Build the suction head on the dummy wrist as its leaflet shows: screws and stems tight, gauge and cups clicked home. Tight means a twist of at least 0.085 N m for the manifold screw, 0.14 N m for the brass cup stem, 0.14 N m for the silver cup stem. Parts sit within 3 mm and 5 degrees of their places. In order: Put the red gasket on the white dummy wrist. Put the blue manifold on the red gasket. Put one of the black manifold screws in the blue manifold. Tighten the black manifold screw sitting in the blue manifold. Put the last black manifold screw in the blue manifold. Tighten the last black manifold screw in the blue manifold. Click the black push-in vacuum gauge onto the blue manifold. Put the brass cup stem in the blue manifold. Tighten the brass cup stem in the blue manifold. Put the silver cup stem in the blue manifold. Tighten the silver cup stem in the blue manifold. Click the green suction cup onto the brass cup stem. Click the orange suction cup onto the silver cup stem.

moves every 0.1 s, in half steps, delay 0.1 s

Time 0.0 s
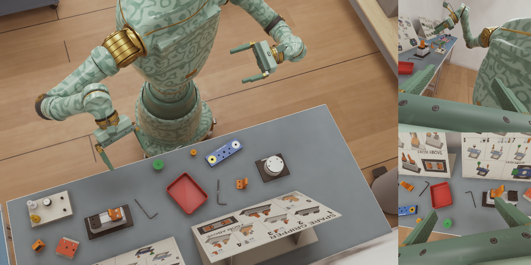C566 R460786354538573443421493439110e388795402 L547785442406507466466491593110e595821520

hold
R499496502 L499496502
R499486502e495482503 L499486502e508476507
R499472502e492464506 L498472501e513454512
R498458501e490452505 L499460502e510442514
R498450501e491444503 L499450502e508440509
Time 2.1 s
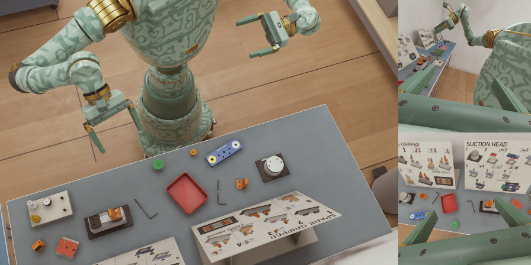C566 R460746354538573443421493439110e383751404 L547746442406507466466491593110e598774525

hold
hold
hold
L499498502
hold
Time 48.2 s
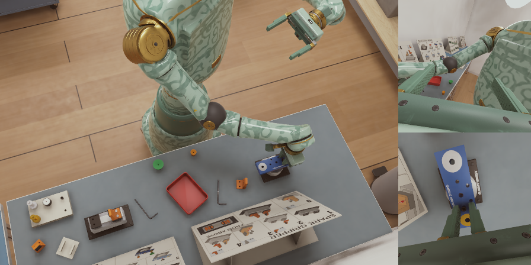C566 R595831371500600500457501590017e524776389 L575745439418507443442491581110e602771533

R500498500500394500500
R500500500500392500500
R498500499500392500500
R498498501500394500500
R500498500500394500500
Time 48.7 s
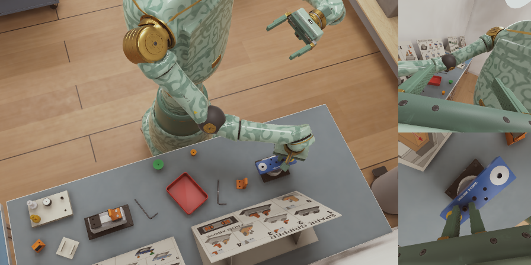C566 R595831371501600499401501513017e523775385 L575745439418507443442491581110e602771533

R500500500500394500500
R500500500500392500500
R498500499500392500500
R498498499500394500500
R500498500500394500500
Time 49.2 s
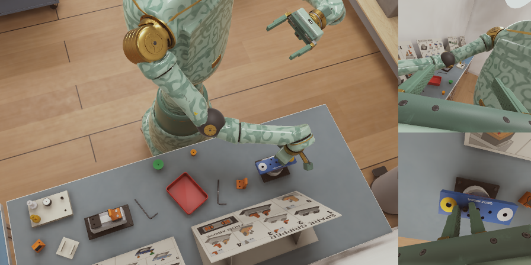C566 R595831371501600499435500424017e523773382 L575745439418507443442491581110e602771533

R500498500500392500500
R500500500500400500483
R499500502500444500500
R499498502500496500500
R499498502500550500500
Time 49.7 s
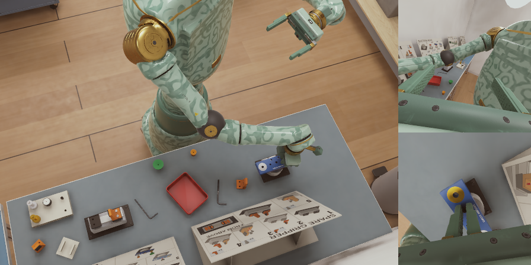C566 R595831371501600499501499400009e523771379 L575745439418507443442491581110e602771533

R499498502500590500500
R499498502500608500500
R499498504502612499500
R499498504501612498500
R499498504500612500500
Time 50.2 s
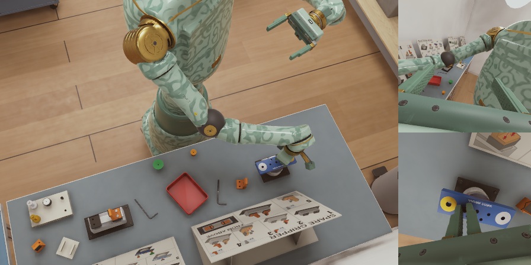C566 R595831371501600500427500432009e523773381 L575745439418507443442491581110e602771533

R501498504502612501500
R501498504502612499500
R501498504501612498500
R501498504501612498500
R501498504501612498500
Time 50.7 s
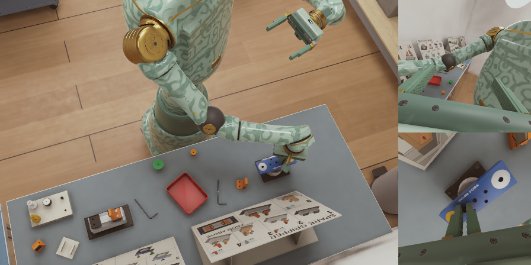C566 R595831371501600499404501528009e523775384 L575745439418507443442491581110e602771533

R503498505501612498500
R503498505502612499500
R503498503502612499500
R503498503501612498500
R503498503501612498500
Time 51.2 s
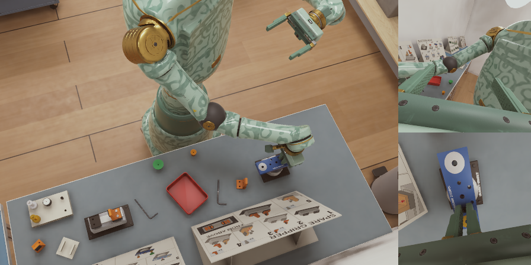C566 R594831371500600500474500597008e524776389 L575745439418507443442491581110e602771533

R503498503501612498500
R503498503501612498500
R504498501501612498500e505502516
R504498501501612498500
R504498501501612498500
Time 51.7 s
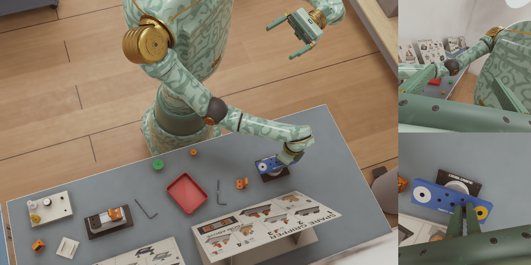C566 R594831371500600500576500565008e526778395 L575745439418507443442491581110e602771533

R504498501501614498500
R504498501499614498500
R502498501499612498500
R502498501501612498500e507498519
R502496501501612498500
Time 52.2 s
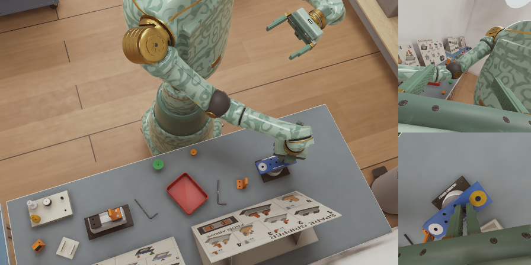C566 R595831371500600500597500477008e528778401 L575745439418507443442491581110e602771533

R502496501501612498500
R502496501501604498500
R500496500500564500500
R500496500500524500500
hold
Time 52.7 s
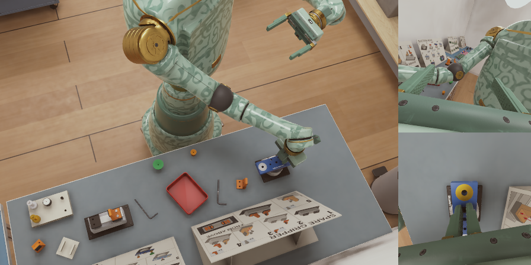C566 R595831371500600500551500414008e530776406 L575745439418507443442491581110e602771533

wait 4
R500494500
hold
hold
R500494500500494500510
R500494500500482500509
R498498501500446500500
R498502501500410500500e487510479
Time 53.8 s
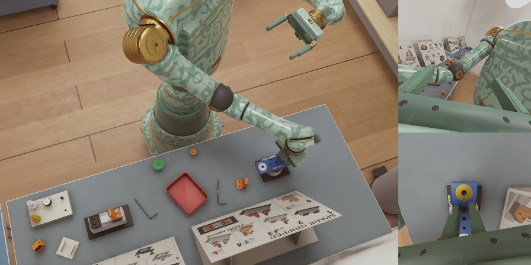C566 R595830371501600500556500417017e531776406 L575745439418507443442491581110e602771533

R498502501500392500500
R498500499500390500500
R500500500500390500500
R499500502500390500500
R498500499500390500500e488500471
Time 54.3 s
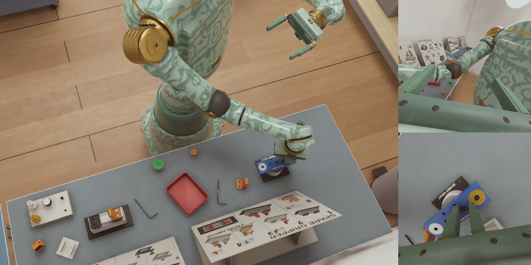C566 R595830371501600499600499496017e528778400 L575745439418507443442491581110e602771533

R498500499500390500500
R498500499499390502500
R499500502499390502500
R500498500502390501500
R500498500502390501500
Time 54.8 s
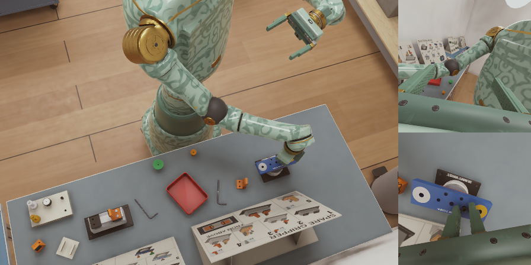C566 R595831371501600499546500589017e525777393 L575745439418507443442491581110e602771533

R498500499500390500500
R498500499500390500500
R498498499500390500500
R499498502500390500500
R499500502500390500500
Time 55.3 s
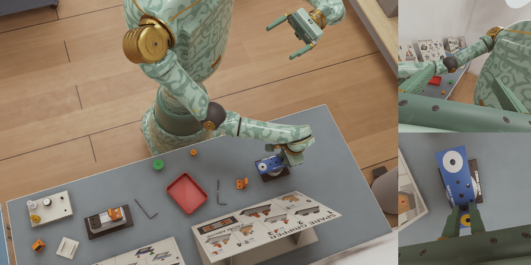C566 R595830371501600500457501590017e524776389 L575745439418507443442491581110e602771533

R500500500500388500500
R498500499500388500500
R500498500500390500500
R500498500500390500500
R500498500500390500500
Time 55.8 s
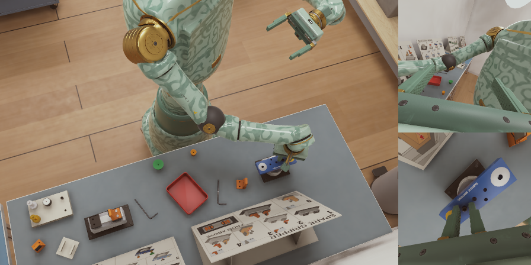C566 R595830371501600500400501500017e523774384 L575745439418507443442491581110e602771533

R498500499500390500500
R498500499500390500500
R500500500500390500500
R500498500500390500500
R499498502500390500500
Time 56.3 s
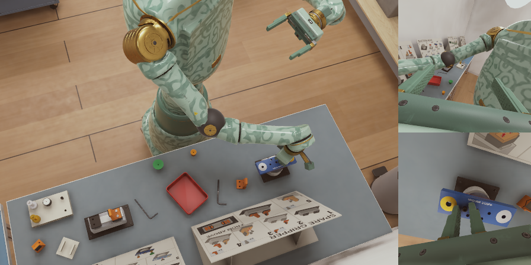C566 R595831371501600500440500420017e523772381 L575745439418507443442491581110e602771533

R498500501500398500483
R498500499500440500500
R499498502500492500500
R499498502500550500500
R499498502501592498500
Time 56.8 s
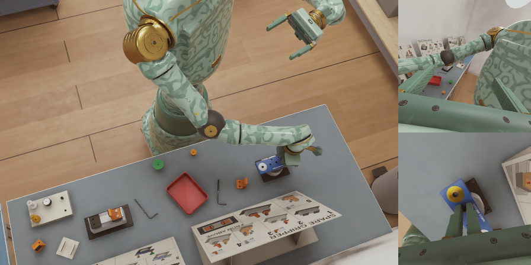C566 R595831371500600500496500400009e523771380 L575745439418507443442491581110e602771533

R499498502501608498500
R499498502500610500500
R499498502500610500500
R499498502501612498500
R499498502501610498500
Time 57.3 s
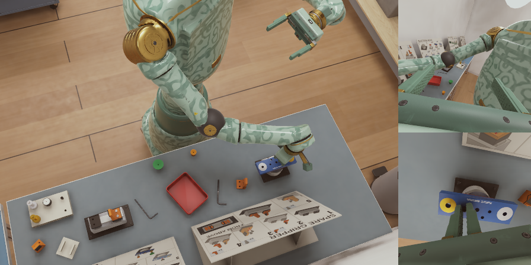C566 R595831371500600499419500441009e523773382 L575745439418507443442491581110e602771533

R501498502501610498500
R501498502502610501500
R501498502502612501500
R501498502501612498500
R501498502501610498500
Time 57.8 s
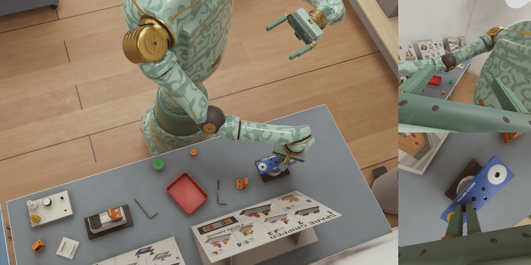C566 R595831371500600500408500539009e524775385 L575745439418507443442491581110e602771533

R501498502501610498500
R501498502500610500500
R501498502500610500500
R501498502501612498500e502506513
R501498502501612498500
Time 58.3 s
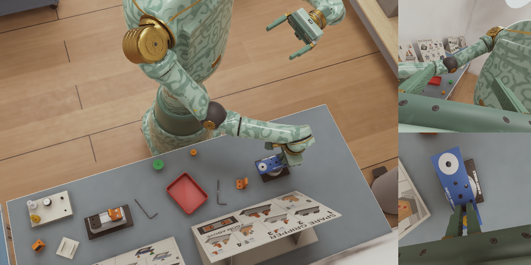C566 R595831371500600499486501599009e525777390 L575745439418507443442491581110e602771533

R501498502501610498500
R501498502501610498500
R501498502501610498500
R501498502501610498500
R501498502501610498500
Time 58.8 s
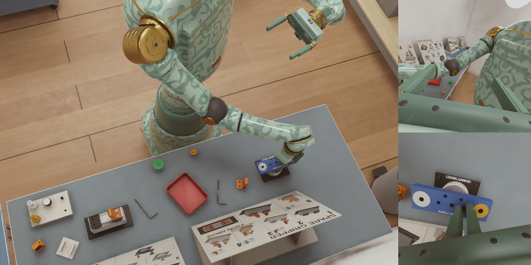C566 R595831371500600499577500563009e526778395 L575745439418507443442491581110e602771533

R502498501501612498500
R502498501501612498500e507500517
R502498501501610498500
R502498501501610498500
R502498501501610498500
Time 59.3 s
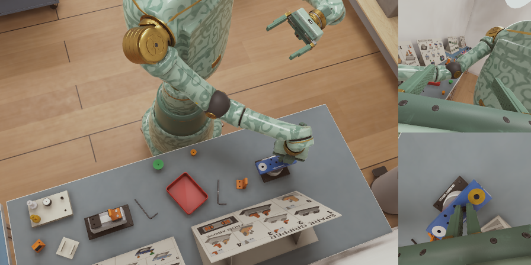C566 R595831371500600500594500466009e528778401 L575745439418507443442491581110e602771533

R502498501501604498500
R501498502500566500500
hold
hold
hold
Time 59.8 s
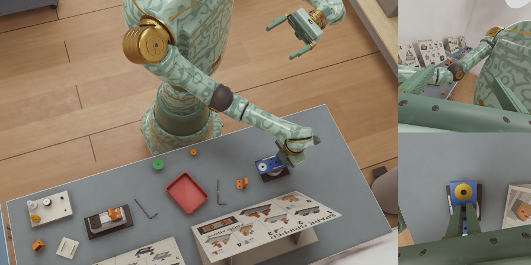C566 R595831371500600500550500413009e530777406 L575745439418507443442491581110e602771533

R502498501501494498510
R502498501501482498509
R500498500500444500500e492504485
R498498499500408500500
R498500499500392500500
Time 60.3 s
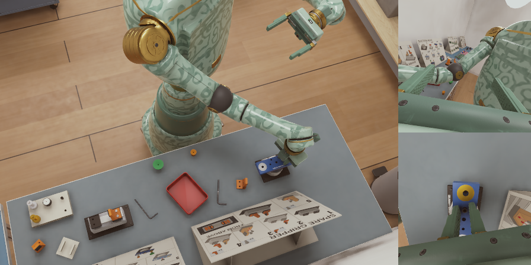C566 R595831371501600500572499431018e529777403 L575745439418507443442491581110e602771533

R499500502500390500500
R498500499500390500500e488502471
R500498500500388500500
R498500499500388500500
R498500499500390500500
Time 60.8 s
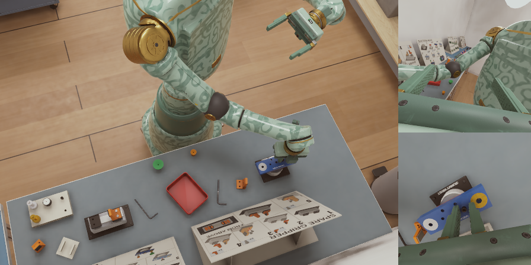C566 R595831371501600499599499516018e527778398 L575745439418507443442491581110e602771533

R498500499500390500500
R500498500500390500500
R500498500499390502500
R499500502499390502500
R499500502500390500500
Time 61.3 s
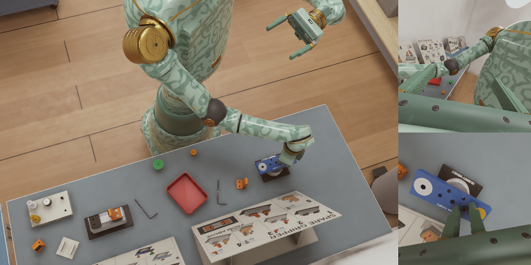C566 R595831371501600499537500593018e525777393 L575745439418507443442491581110e602771533

R500498500502388501500
R498498499500388500500
R498500499500390500500
R500500500500390500500
R500498500500390500500
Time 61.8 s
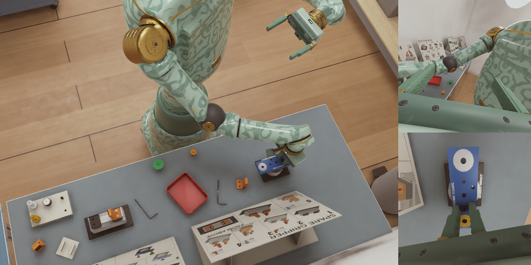C566 R595831371501600500439501580018e524776388 L575745439418507443442491581110e602771533

R498500499500390500500
R499500502500388500500
R500500500499388502500
R500498500500390500500
R500498500500390500500
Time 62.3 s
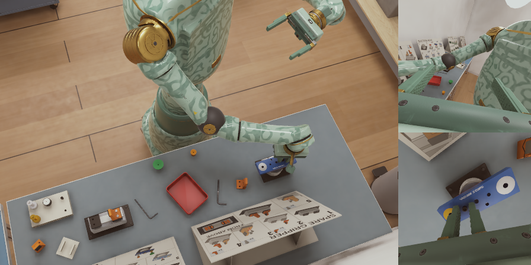C566 R595831371500600500401500489018e523774384 L575745439418507443442491581110e602771533

R498498499500388500500
R498500499500388500500
R499500502500390500500
R499500502500390500500
R498498499500398500482
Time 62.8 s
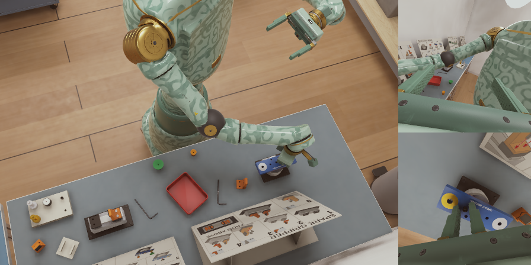C566 R595831371501600500459500409018e523772381 L575745439418507443442491581110e602771533

R498498499500440500500
R500498500500494500500
R501498502500550500500
R501498502501590498500
R499498502501608498500
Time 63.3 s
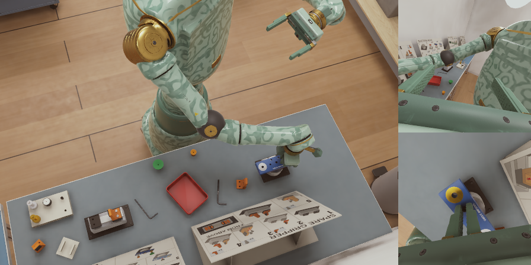C566 R595831371500600499488499401008e523771380 L575745439418507443442491581110e602771533

R499498502501612498500
R499498502500612500500
R501498502500610500500
R501498502501610498500
R501498502501610498500
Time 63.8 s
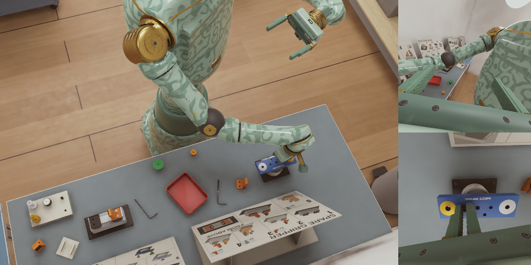C566 R595831371500600499409500458008e523773382 L575745439418507443442491581110e602771533

R499498502501612498500
R501498502501612498500
R501498502502610499500
R501498502502610499500
R501498502500610500500e503504509
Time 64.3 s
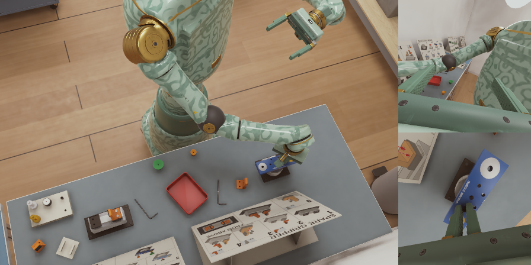C566 R595831371501600500423501564008e524776387 L575745439418507443442491581110e602771533

R501498502500610500500
R501498502501610498500
R501496502501612498500
R501496502501612498500
R501496502501610498500
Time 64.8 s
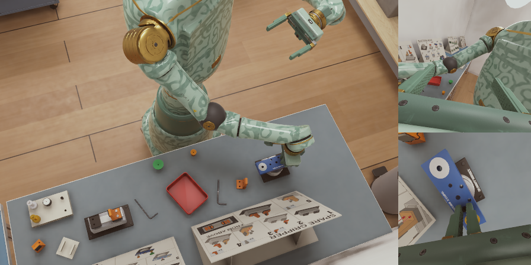C566 R595831371500600499505501600008e524777390 L575745439418507443442491581110e602771533

R501496502501610498500
R501496502501610498500
R501496502501610498500
R501496502501610498500
R501496502501612498500e509498519
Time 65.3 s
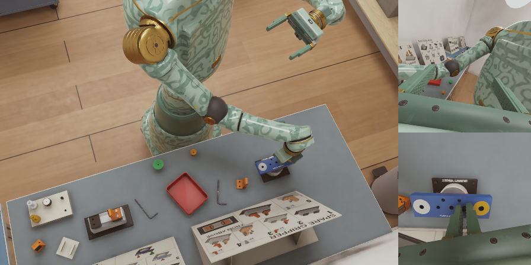C566 R595831371500600499588500547008e526778396 L575745439418507443442491581110e602771533

R501496502501612498500
R501496502501610498500
R501494502501610498500
R501494502501610498500
R501494502501604498500e509496517
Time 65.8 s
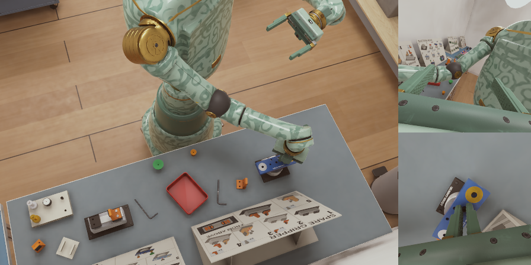C566 R595831371500600499586499449008e528778402 L575745439418507443442491581110e602771533

R501494502501566498500
hold
hold
R501494502500500500500
hold
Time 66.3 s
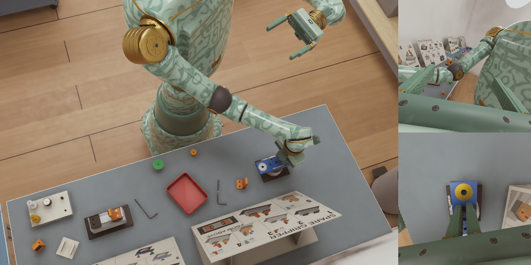C566 R595831371501600500551499414008e529777405 L575745439418507443442491581110e602771533

hold
R501494502500492500510
R501494502500480500509
R502494501501446498500
R498498499500414500500
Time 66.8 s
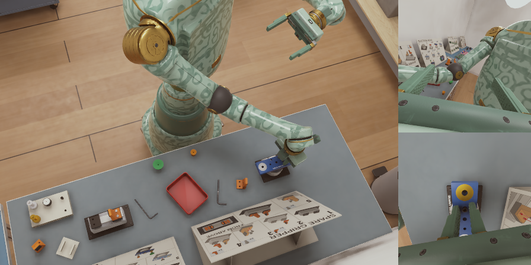C566 R595831372500600500556499417018e530777404 L575745439418507443442491581110e602771533

R498500499500398500500
R500500500500394500500
R498500499500394500500
R498500499500394500500e490502472
R500500500500394500500
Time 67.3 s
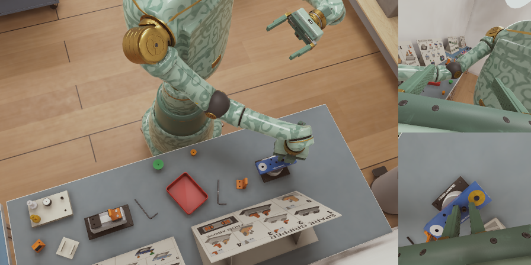C566 R595831371501600499600499502017e527778398 L575745439418507443442491581110e602771533

R500500500499394502500
R500500500499394502500
R498498501502394501500
R498498499502396501500
R500500500500396500500
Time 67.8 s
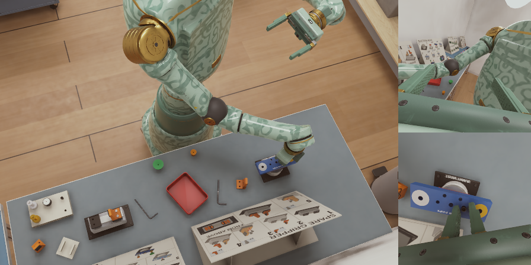C566 R595831371501600500562500579017e525778394 L575745439418507443442491581110e602771533

R500500500500394500500
R499498502500394500500
R498498499500394500500
R498500499500394500500
R498500499500394500500
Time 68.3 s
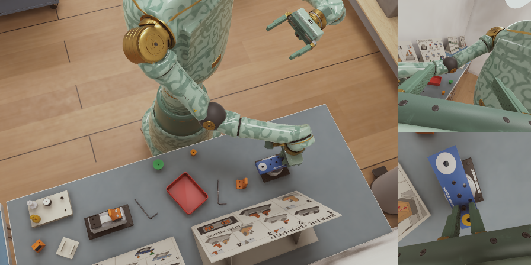C566 R595831371501600500469501595017e524776389 L575745439418507443442491581110e602771533

R499500502500394500500
R500498500500396500500
R500498500500396500500
R500500500500394500500
R498500499500394500500
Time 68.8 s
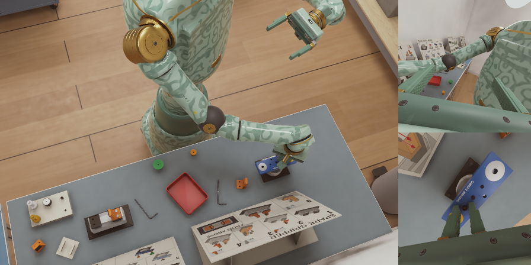C566 R595831371501600500404501527017e523775385 L575745439418507443442491581110e602771533

R498498499500394500500
R500498500500394500500
R500500500500394500500
R500500500500394500500
R499498502500394500500
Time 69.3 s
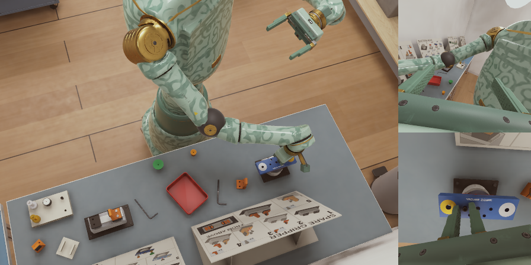C566 R595831371500600500425500434017e523773381 L575745439418507443442491581110e602771533

R498498501500402500483
R498500499500444500500
R499500502501496498500
R499500502501550498500
R499500502500588500500
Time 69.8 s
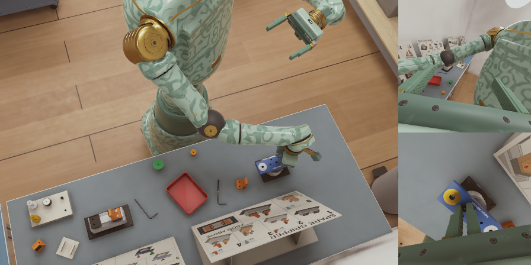C566 R595831371501600500476500403009e523772380 L575745439418507443442491581110e602771533

R499500502500604500500
R499500502500606500500
R499500502501608498500
R501498502501608498500
R501498502502606501500
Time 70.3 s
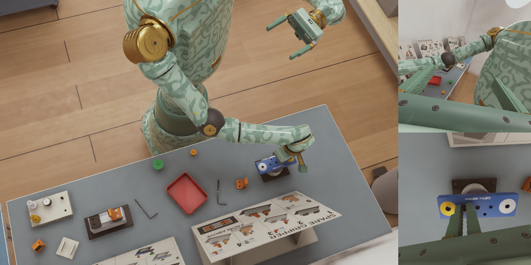C566 R595831371501600499405501469009e523774383 L575745439418507443442491581110e602771533

R501498502502606501500
R501498502501608498500
R501498502501608498500
R501498502501606498500e501504509
R501498502500606500500
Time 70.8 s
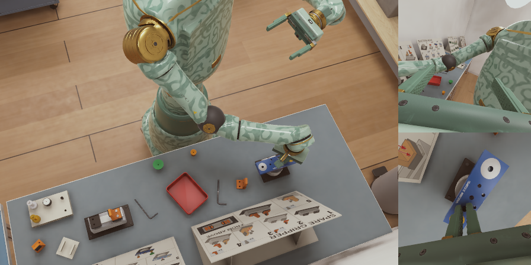C566 R595831371501600500422501563009e523775386 L575745439418507443442491581110e602771533

R501498502500608500500
R501498502501608498500
R501498502501606498500
R501498502501606498500
R501498502501608498500
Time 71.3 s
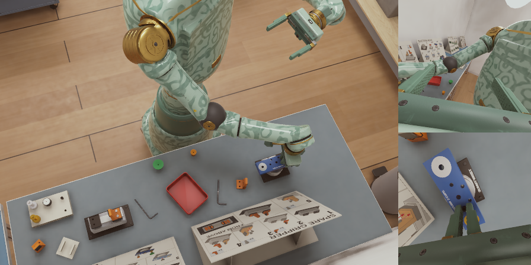C566 R595831371500600499500501600009e524777390 L575745439418507443442491581110e602771533

R499498502501608498500
R499498502502608499500
R501496502502608499500
R501496502500608500500e507502517
R501498502500608500500
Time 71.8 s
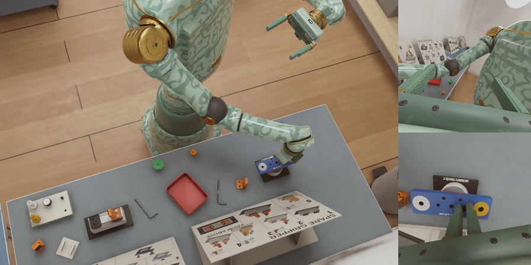C566 R595831371500600500584500554009e526778395 L575745439418507443442491581110e602771533

R501498502501608498500
R501498502501600498500
R501498502501562498500
R502498501501524498500
hold
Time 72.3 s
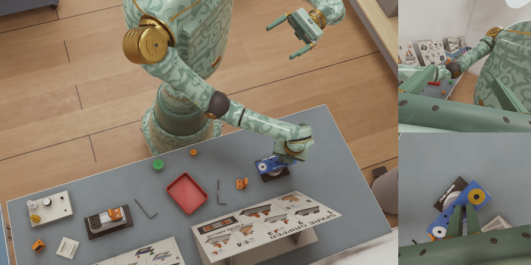C566 R595831371500600500596500472009e528778400 L575745439418507443442491581110e602771533

hold
R500498500500500500510
hold
hold
R500498500
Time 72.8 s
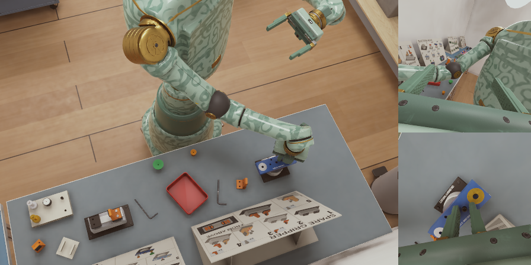C566 R595831371501600500595499470019e528778400 L575745439418507443442491581110e602771533

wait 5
R498502501
hold
hold
hold
R500490500
